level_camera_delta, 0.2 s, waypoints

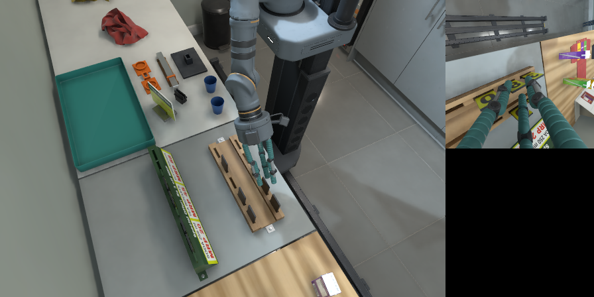R 129 788 383, 27 79 -55, 74 -53 -40, 32. Camera 1722, 0 85 53, 100 0 0

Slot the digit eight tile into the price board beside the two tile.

R504522488500500500500
